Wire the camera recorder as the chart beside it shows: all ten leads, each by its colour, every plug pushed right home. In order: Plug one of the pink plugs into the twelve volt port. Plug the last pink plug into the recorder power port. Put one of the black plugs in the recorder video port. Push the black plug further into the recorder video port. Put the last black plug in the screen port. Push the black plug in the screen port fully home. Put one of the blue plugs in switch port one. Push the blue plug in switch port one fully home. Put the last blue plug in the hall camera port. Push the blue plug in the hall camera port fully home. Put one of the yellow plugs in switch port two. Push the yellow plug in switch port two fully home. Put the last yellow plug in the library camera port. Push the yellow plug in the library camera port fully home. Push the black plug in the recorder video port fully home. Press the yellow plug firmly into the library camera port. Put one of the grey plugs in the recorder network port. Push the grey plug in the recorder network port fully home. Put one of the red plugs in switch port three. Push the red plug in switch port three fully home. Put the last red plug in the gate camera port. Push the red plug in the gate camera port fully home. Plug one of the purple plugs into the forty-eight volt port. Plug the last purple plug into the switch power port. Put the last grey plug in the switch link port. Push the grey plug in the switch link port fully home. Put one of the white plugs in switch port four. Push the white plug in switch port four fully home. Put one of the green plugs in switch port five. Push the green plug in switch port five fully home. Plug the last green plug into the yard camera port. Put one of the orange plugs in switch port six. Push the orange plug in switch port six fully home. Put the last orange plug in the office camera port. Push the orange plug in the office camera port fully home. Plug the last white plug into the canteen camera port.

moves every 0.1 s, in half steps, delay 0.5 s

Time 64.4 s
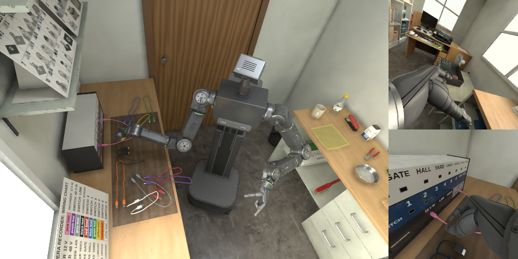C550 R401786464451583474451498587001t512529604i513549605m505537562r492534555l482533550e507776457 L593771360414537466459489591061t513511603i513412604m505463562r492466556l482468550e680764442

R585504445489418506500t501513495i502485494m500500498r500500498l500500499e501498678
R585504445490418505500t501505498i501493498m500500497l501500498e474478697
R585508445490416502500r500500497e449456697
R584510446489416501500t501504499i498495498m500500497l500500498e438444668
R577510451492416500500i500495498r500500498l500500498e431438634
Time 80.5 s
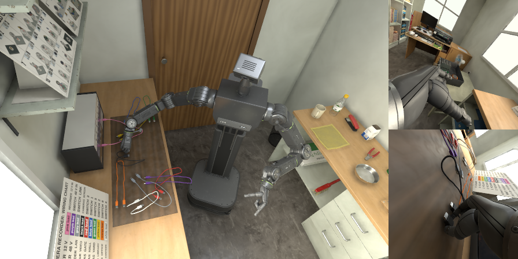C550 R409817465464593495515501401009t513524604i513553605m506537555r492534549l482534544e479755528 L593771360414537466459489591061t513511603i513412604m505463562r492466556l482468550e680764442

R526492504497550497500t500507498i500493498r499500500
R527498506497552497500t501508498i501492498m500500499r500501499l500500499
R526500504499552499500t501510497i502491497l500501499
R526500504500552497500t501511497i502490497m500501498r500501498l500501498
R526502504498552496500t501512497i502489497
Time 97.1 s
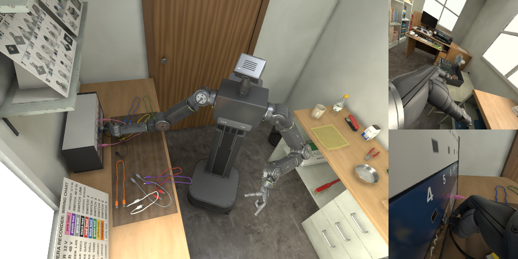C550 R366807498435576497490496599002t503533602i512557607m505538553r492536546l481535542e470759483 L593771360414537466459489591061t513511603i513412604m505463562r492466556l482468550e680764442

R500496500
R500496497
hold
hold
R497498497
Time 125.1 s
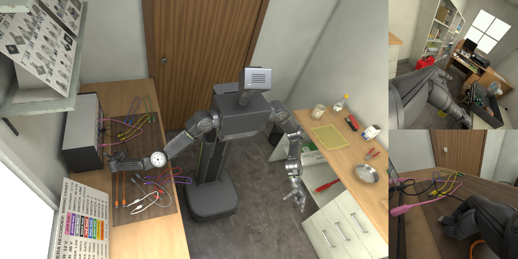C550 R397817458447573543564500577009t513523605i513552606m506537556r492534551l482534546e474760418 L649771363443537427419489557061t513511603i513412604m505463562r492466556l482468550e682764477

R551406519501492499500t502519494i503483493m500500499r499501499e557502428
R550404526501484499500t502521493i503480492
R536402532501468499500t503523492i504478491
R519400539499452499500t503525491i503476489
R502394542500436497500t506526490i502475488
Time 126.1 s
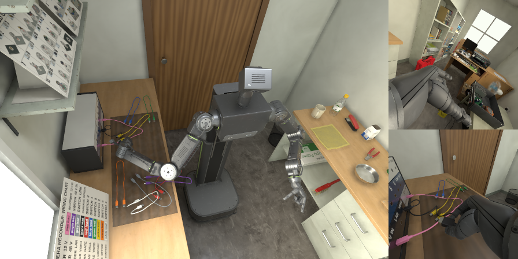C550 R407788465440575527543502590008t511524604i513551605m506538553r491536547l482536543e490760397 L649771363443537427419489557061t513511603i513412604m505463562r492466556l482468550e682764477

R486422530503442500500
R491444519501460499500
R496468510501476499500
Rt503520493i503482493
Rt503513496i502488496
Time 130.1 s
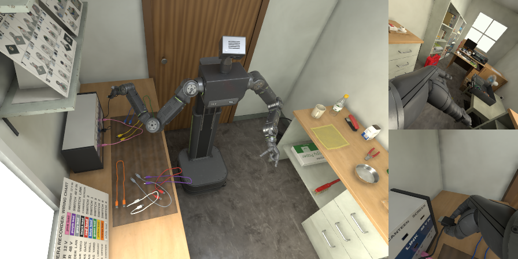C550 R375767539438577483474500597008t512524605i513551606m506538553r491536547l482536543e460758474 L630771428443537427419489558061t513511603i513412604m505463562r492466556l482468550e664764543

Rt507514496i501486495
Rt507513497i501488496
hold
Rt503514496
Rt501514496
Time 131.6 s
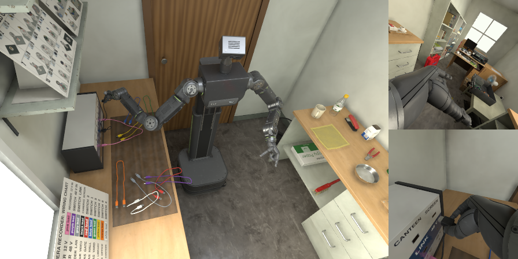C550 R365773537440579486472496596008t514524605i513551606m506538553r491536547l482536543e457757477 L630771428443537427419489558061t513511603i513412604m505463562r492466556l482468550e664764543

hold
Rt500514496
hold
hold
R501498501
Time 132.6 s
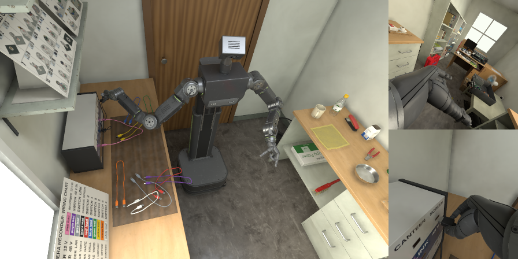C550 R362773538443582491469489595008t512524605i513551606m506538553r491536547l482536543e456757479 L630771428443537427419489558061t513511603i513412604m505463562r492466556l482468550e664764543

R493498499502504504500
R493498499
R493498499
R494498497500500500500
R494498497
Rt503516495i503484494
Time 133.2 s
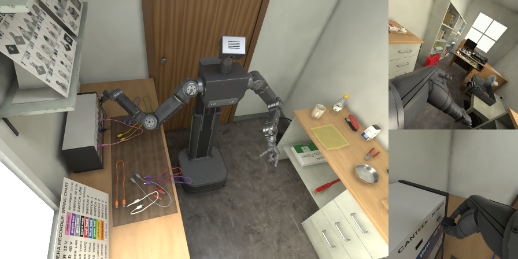C550 R361773537442581493472488595008t512524605i513551606m506538553r491536547l482536543e456757479 L630771428443537427419489558061t513511603i513412604m505463562r492466556l482468550e664764543

R496500499t504518495i503482493
Rt505520493i504479491
Rt505522492i504477490
Rt505525490i505475488
Rt505526490i505474488
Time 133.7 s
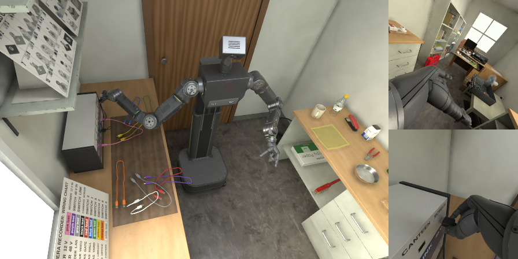C550 R360772537441581494472488595008t511524605i513552606m506538553r491536547l482536543e455756479 L631771428443537427419489558061t513511603i513412604m505463562r492466556l482468550e664764543

hold
hold
hold
hold
R497502497
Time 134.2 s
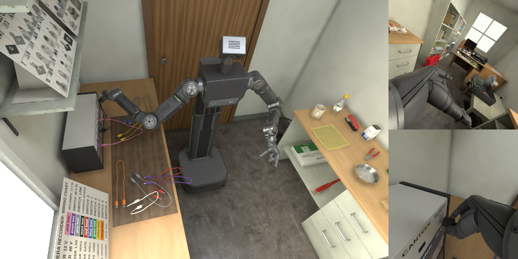C550 R360772537441581494472488595007t511525604i513552606m506538553r491536547l482536543e455756479 L631771428443537427419489558061t513511603i513412604m505463562r492466556l482468550e664764543

R494504495
R491504495
R491504495
hold
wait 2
R495502493t506531486i506469483
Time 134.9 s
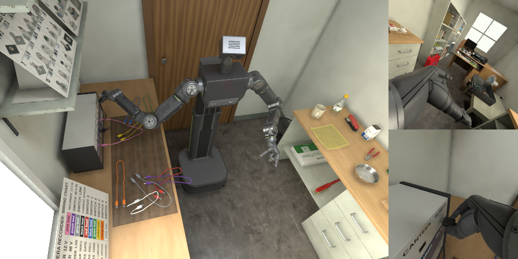C550 R360773537441581494472487595007t511525604i513552606m506538553r491536547l482536543e455756479 L631771428443537427419489558061t513511603i513412604m505463562r492466556l482468550e664764543

R497502492t507532485i507468482
R495502490
R494504489
R492504490
R488504492
R487504491t506529486
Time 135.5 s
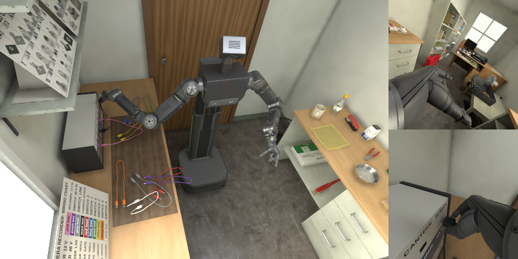C550 R360773537441581494473487595007t510526604i513552606m506538553r491536547l482536543e455756479 L631771428443537427419489558061t513511603i513412604m505463562r492466556l482468550e664764543

R487506488
R485506487
R484506488
R482506487
R484506485t509527488
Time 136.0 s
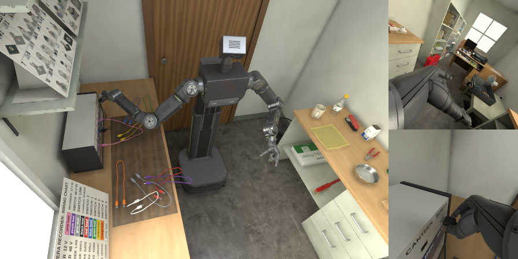C550 R359772536441581494473488595006t509527604i513553606m506538553r491536547l482536543e455756479 L631771429443537427419489558061t513511603i513412604m505463562r492466556l482468550e664764543

R482506484t509529487
R485508487
hold
hold
hold
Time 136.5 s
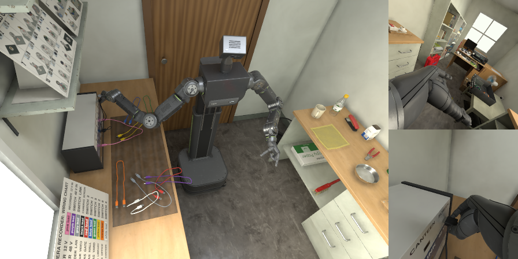C550 R359773536441581494473488596005t507529603i512555606m506538553r491536547l482536543e455756479 L631771429443537427419489558061t513511603i513412604m505463562r492466556l482468550e664764543

hold
R495500493500504497500
R496498496501510496500
R496496499501518493500
R496496499502524491500
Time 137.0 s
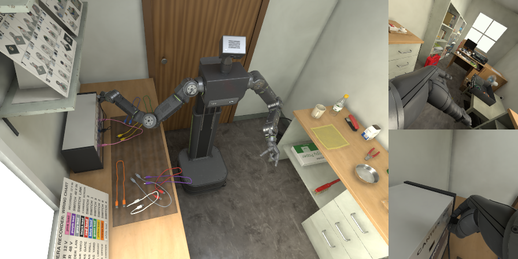C550 R357773535441581494473487595004t509531603i512557606m506538553r491536547l482536543e454755479 L631771429443537427419489558061t513511603i513412604m505463562r492466556l482468550e664764543

R496496499501520493500
hold
R497498500
hold
hold
R497500500500502500500
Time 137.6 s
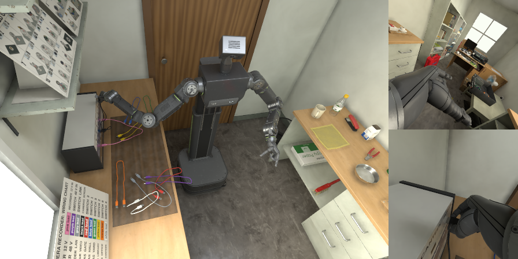C550 R357773535444583499480488597004t508531603i512556606m506538553r491536547l482536543e453753478 L631771428443537427419489558061t513511603i513412604m505463562r492466556l482468550e664764543

R496500499500504500500t509528486
R494500497500508497500
R493500496501510496500
R494500497500502500500
R494500500500494506500
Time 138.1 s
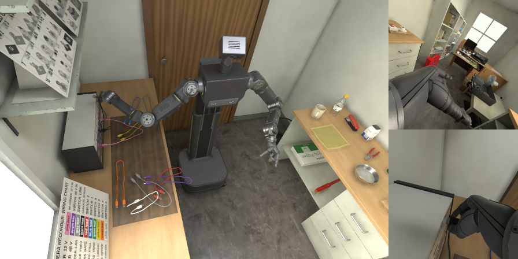C550 R357773535445584502485488598004t507530603i512556606m506538553r491536547l482536543e452752478 L631771428443537427419489558061t513511603i513412604m505463562r492466556l482468550e664764543

R494500497500498503500
R493500496501506499500t511527486
R491500498501504499500
R491500498500496500500
R491500498500496503500
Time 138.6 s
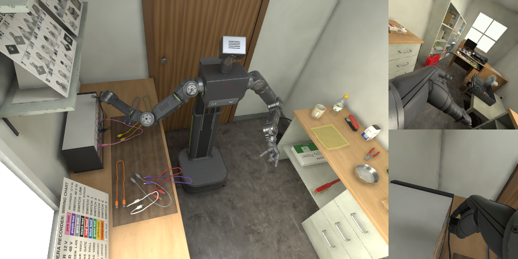C550 R357773535447584505490488599004t506531603i512556606m506538553r491536547l482536543e451751479 L631771428443537427419489558061t513511603i513412604m505463562r492466556l482468550e664764543

R490500496500500503500
hold
Rt512527486
hold
hold
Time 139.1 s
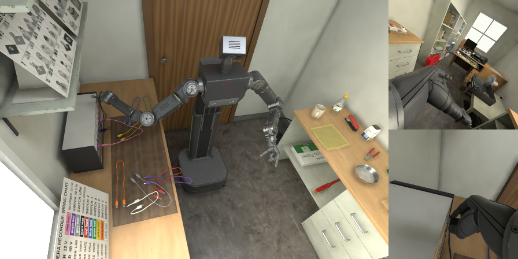C550 R356773535446584504489488599004t506531603i512556606m506538553r491536547l482536543e451751479 L631771428443537427419489558061t513511603i513412604m505463562r492466556l482468550e664764543

R493500499497498500500
R494500500493494499500
R494500500489494498500
R494500500487496496500t513527486i508464482
R493500499487498496500
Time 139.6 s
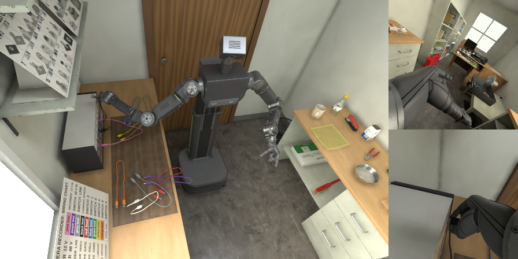C550 R356772535445584505490488599004t506531602i512556606m506538553r491536547l482536543e451751479 L631771428443537427419489558061t513511603i513412604m505463562r492466556l482468550e664764543

R491500498487498496500
R491502498496498499500
R493502496503498503500
R491504495507500504500
R491502495509500502500
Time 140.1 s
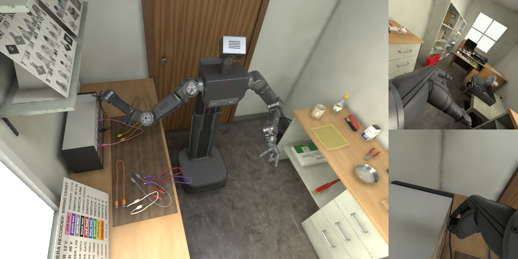C550 R357772535447584499488494599004t507531603i512556606m506538553r491536547l482536543e449749478 L631771428443537427419489558061t513511603i513412604m505463562r492466556l482468550e664764543

hold
hold
hold
hold
R497500500t511523489i506468486
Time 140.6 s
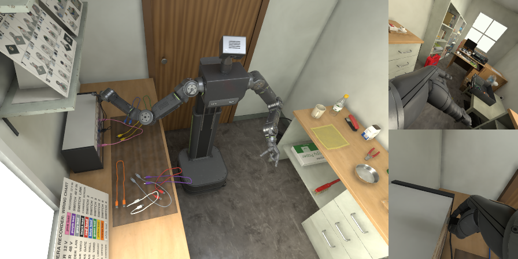C550 R356772535447585497488495599004t508530603i512556606m506538553r491536547l482536543e449748478 L631771428443537427419489558061t513511603i513412604m505463562r492466556l482468550e664764543

R501498501t509517494i504476492
Rt503506498i501492498
Rt499500500i500501500
Rt499499500i500501500
Rt500498500i500501500
Ri500501500
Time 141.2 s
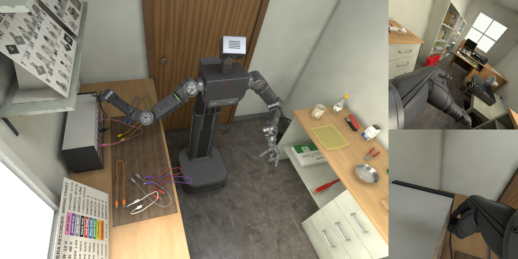C550 R356772535447585500488493599004t509530603i512556606m506538553r491536547l482536543e450749478 L631771428443537427419489558061t513511603i513412604m505463562r492466556l482468550e664764543

Rt501494500i500504499m500500501r500499501l500499501
Rt503493501i501503499m500499505r500500503
Rt504493501i501500499m500498506r500499505l500499503
Rm500499506r500499503l501498505
R504500504499498501500i500498500m499500505r501498504l501499503
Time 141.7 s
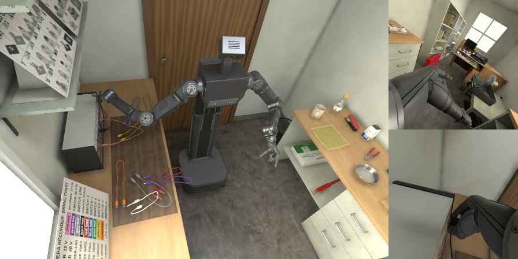C550 R356772534446584500488493599008t508528603i512559607m506538553r491536547l482536543e450749478 L630771428443537427419489558061t513511603i513412604m505463562r492466556l482468550e664764543

R518500510493492507500t503498501l500500502
R532502515488486513500t503498501m500500502r500499503l500500501
R545504522484482518500t501499501l500499502
R548504524485480519500
R536502519489484515500
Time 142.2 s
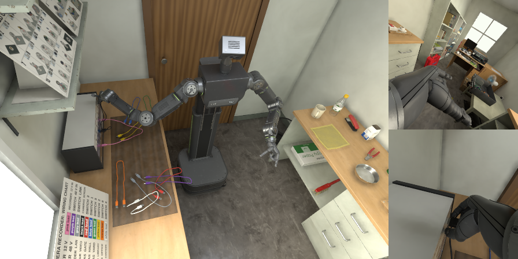C550 R356772535446584500488493599015t510521604i513561605m506536559r491535552l482533547e450749478 L630771428443537427419489558061t513511603i513412604m505463562r492466556l482468550e664764543

R521500513
hold
Rt500505500i500496500
Rt500507500i500494500
Rt500507500i500493500
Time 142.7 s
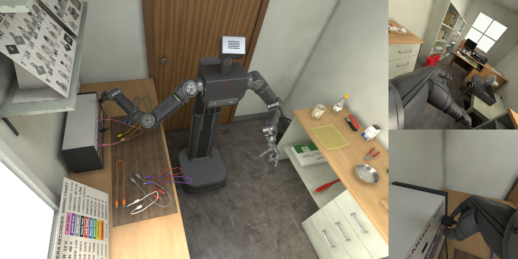C550 R362773537439578487478499598017t513519605i513560606m506536562r492533555l482532550e454753476 L630771428443537427419489558061t513511603i513412604m505463562r492466556l482468550e664764543

Rt500507499i501493499
Rt500506499i501493499
R501498501t500506500i501494500
hold
Rt499504500i500496500
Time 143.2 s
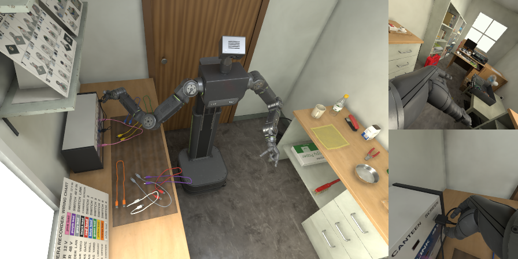C550 R364773538438577484475500597012t513522605i513557606m506536562r492533555l482532550e455754476 L630771428443537427419489558061t513511603i513412604m505463562r492466556l482468550e664764543

Rt499506500i500495500
R499498501t500506499i501494499
R496498499t500507499i501494498
R493496496t500508499i501493498
R493498496t501506498i501495498
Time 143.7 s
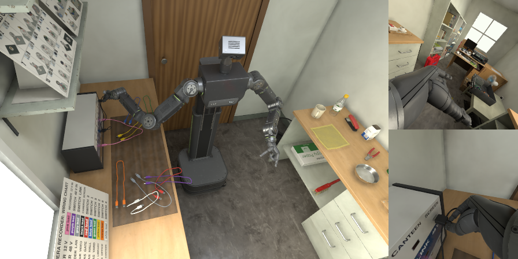C550 R364773538438577484475500597000t513531605i514548606m506536562r492533555l482532550e455754476 L630771428443537427419489558061t513511603i513412604m505463562r492466556l482468550e664764543

Rt502511496i502489496m500500499r500501499l501501499
R494500497t503518494i503482493m500500497r500500498l501500498
Rt503519493i503480492r500500497l501500498
Rm500500497l501500498
Rm500500497r500500498l501500498
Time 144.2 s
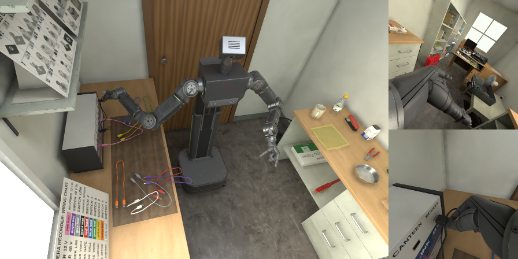C550 R364773538438577484475500597000t511534606i514546606m506536562r492533555l482532550e455754476 L631771428443537427419489558061t513511603i513412604m505463562r492466556l482468550e664764543

Ri502481492r500500498l500500498
Rt503516494m500500497r500500498l500500498
Rr500500498l500500498
Rm500500497r500500498
Rr500501498l500501499
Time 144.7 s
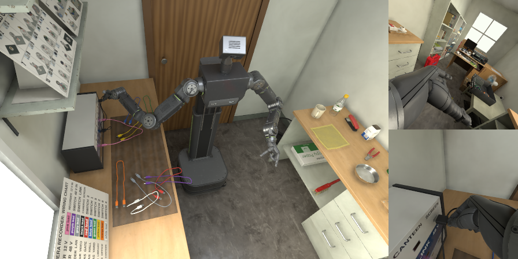C550 R364772538438577484476500597000t512539605i515544606m506537559r492533552l483533547e454754476 L631771428443537427419489558061t513511603i513412604m505463562r492466556l482468550e664764543

Rl500501499
Rm500500498
Rm500500498r500501499l500501499
R496500496
R495500493m500500498
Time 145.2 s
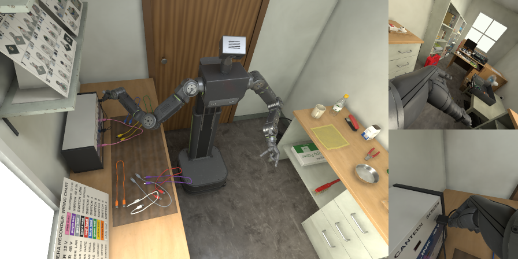C550 R364773538438577484476500597000t510538605i514544606m505537556r492533550l482533545e454753476 L631771428443537427419489558061t513511603i513412604m505463562r492466556l482468550e664764543

R497500492r499501499
R497498492
R495498490r500501499
R494500492
R491502492
R488504495
R486504495
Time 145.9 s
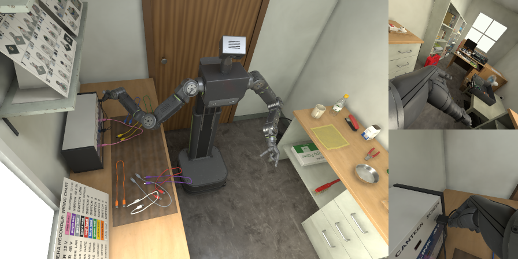C550 R364772537438577484476500597000t510538605i514544606m505538554r491535547l482535543e455754475 L631771428443537427419489558061t513511603i513412604m505463562r492466556l482468550e664764543

R484504494
R483504492
R481504491
R483506492
hold
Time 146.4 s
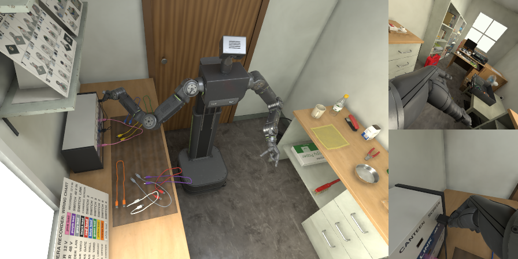C550 R364772536438577485476500597000t510538605i514544606m505538554r492536547l482535543e455753475 L631771428443537427419488558061t513511603i513412604m505463562r492466556l482468550e664764543

hold
hold
hold
R494502497t505513495i502487494m500499500r500500501
R501498501t504499499i500500499m500498503r500499503l501499503
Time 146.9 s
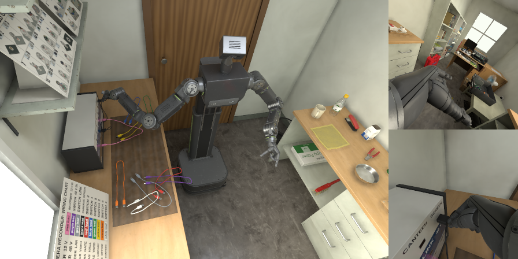C550 R363772536438577485476500597000t509538605i514543605m505538553r492536547l482535543e454753475 L631771428443537427419488558061t513511603i513412604m505463562r492466556l482468550e664764543

R501498501t504484500i498515501m500499506r500498507l501498506
R501498501t503483500i498518500m500499508r500499505l500499504
R507494504t502483500i497518500m500500505
R516482506i498514500r500500502l500500501
R529462510i498505500m500500501
R543444512i500499500l500500501
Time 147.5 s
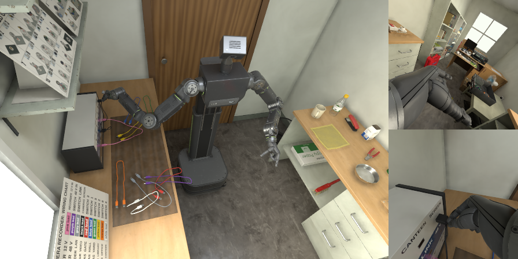C550 R363771536438577484475500597000t510538604i516543605m505537555r492535549l482534545e455753475 L631771428443537427419489558061t513511603i513412604m505463562r492466556l482468550e664764543

R558426517r500500501l500500502
R565418518r500500501e504498493
R559426515
R547442513
R527466508
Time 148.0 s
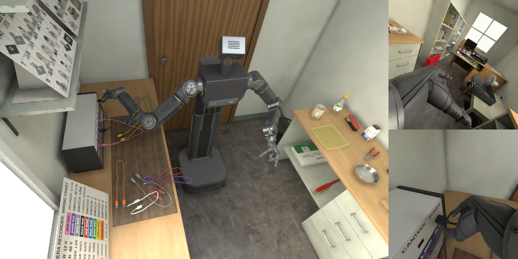C550 R365769536438577484475500597018t512519604i512563605m505536562r492534554l482533548e455753474 L630771428443537427419489558061t513511603i513412604m505463562r492466556l482468550e664764543

R514482505
hold
hold
hold
hold
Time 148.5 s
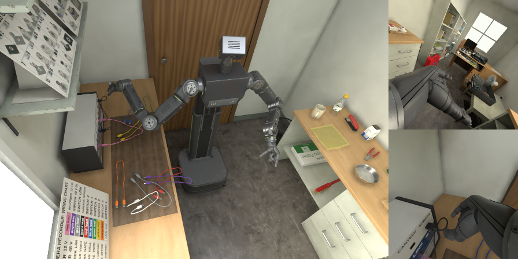C550 R377754539438577484475500597018t512518604i513561605m505536562r492534555l482533550e456752472 L630771428443537427419489558061t513511603i513412604m505463562r492466556l482468550e664764543

hold
B502501497
B506504487
R501498501 B513509472
B520514458
B526518446
B531520436
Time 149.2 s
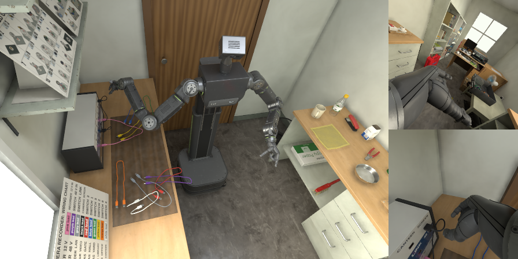C550 R378753540438577484475500597018t512518604i513561605m505536562r492534555l482533550e455752472 L630771428443537427419489558061t513511603i513412604m505463562r492466556l482468550e664764542

B535522429
B537524425
B537524423
B535523425
B533521431
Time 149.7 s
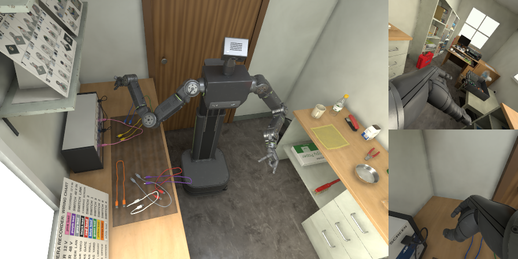C550 R386753554437577491486500599018t512518604i513561605m505536562r492534555l482533550e456752478 L624771415435537434426489567061t513511603i513412604m505463562r492466556l482468550e671764524

B529519440
B524516450
B518512463
B511507477
hold
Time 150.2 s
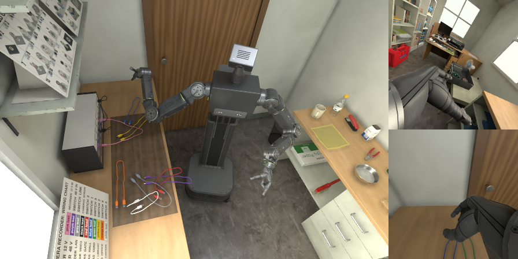C550 R412753582436577509513500599018t512518604i513561605m505536562r492534555l482533550e458752491 L604771384419537454447489584061t513511603i513412604m505463562r492466556l482468550e678764478

hold
hold
hold
hold
hold
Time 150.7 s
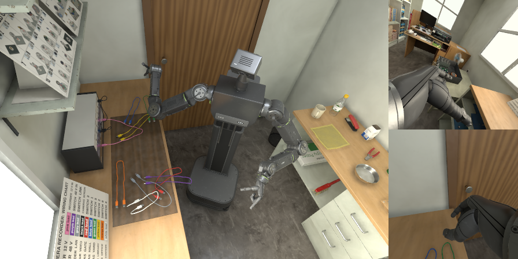C550 R431753595439577519529500596018t512518604i513561605m505536562r492534555l482533550e462752498 L588771368413537468461488591061t513511603i513412604m505463562r492466556l482468550e677764449

hold
hold
R497504497500494500500
R494512489500486500500t500504500i500496500
R483528474500470503500
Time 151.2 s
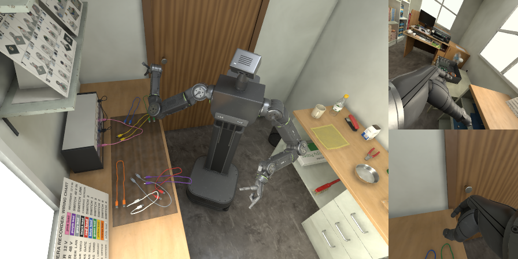C550 R431753596439577519529500596018t512518604i513561605m505536562r492534555l482533550e462752498 L588771368413537468461489591061t513511603i513412604m505463562r492466556l482468550e676764449

R474544460500454503500t500504500i500496500
R460558445500438503500t500504500i500496500
R454568437500426503500t500504500i500496500
R450572430499420504500i500495500
R448574429499418504500t500504500i500495500
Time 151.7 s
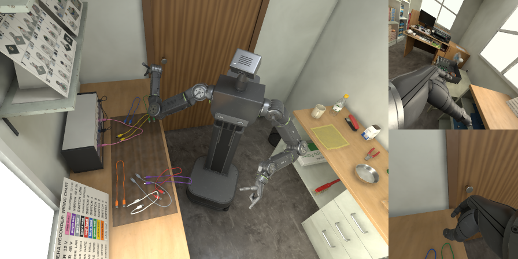C550 R430754595438577516525500597015t513520604i513559605m505536562r492534555l482533550e462753497 L588771369413537468461489591061t513511603i513412604m505463562r492466556l482468550e676764449

R450570433499422504500t500504500i500495500e535540524
R450564436499426504500t500504500i501495500e580574558
R451566437497426503500t500504500i501495500e606586585
R451572435497424503500t500504500i501495500e610578602
R453578433494420503500t500504500i500495500e595548607
